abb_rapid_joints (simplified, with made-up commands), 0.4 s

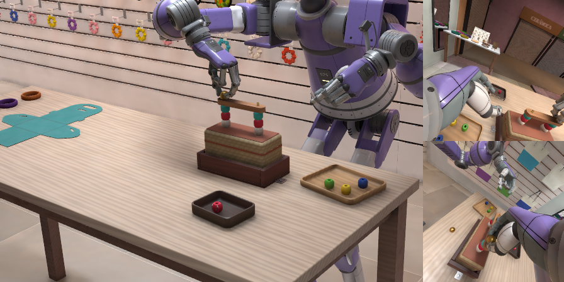R joints 127 26 -75 80 112 -77 -35, 541 6 205, -1 0 -100, -1 100 0, 15, tips 15 32 124, 24 62 125, 7 62 124, -10 40 59. L joints 47 56 16 125 73 -70 69, 513 260 226, 30 -76 -57, -93 -37 0, 22, tips 15 -21 124, 15 -73 125, 6 -43 74, -10 -40 66. Torso joints 326. Base. Camera 1856 1078 736, -71 -60 -36, -63 77 -5
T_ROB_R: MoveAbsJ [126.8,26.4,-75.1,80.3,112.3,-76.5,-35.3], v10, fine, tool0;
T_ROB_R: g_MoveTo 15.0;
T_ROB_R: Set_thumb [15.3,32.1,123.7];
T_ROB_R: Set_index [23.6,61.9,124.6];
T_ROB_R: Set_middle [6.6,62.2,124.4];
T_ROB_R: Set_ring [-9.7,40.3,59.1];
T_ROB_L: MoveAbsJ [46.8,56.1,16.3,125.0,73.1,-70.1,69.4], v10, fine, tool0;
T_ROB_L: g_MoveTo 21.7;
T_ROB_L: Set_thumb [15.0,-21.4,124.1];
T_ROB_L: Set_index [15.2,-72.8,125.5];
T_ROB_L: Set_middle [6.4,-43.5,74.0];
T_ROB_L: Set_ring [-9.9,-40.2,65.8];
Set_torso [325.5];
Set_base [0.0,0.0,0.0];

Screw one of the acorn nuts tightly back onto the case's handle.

T_ROB_R: MoveAbsJ [135.7,32.5,-85.4,99.7,90.1,-64.5,20.7], v200, fine, tool0;
T_ROB_R: g_MoveTo 0.2;
T_ROB_R: Set_thumb [16.3,45.1,119.7];
T_ROB_R: Set_index [22.6,56.5,122.8];
T_ROB_R: Set_middle [6.3,56.9,122.4];
T_ROB_R: Set_ring [-9.7,41.6,56.7];
T_ROB_L: MoveAbsJ [47.5,56.5,16.3,125.0,73.4,-70.4,69.7], v10, fine, tool0;
T_ROB_L: Set_thumb [15.3,-21.5,124.1];
T_ROB_L: Set_index [15.2,-72.0,125.4];
T_ROB_L: Set_middle [6.4,-43.6,74.2];
T_ROB_L: Set_ring [-9.9,-40.0,65.4];
Set_torso [321.9];
Set_base [-0.1,0.1,0.0];
